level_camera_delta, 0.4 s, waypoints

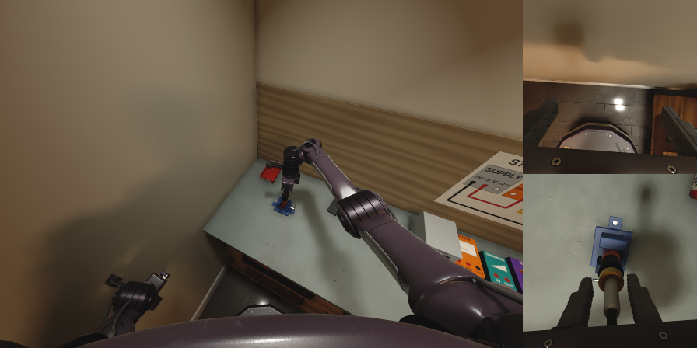R 116 664 483, 0 100 0, 23 0 97, 36. L -365 710 93, -31 94 17, 48 0 88, 110. Base. Camera 822, 0 75 66, 100 0 0

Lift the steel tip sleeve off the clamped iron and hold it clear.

R499497502514569507500 L500500500500500500500 B500500500
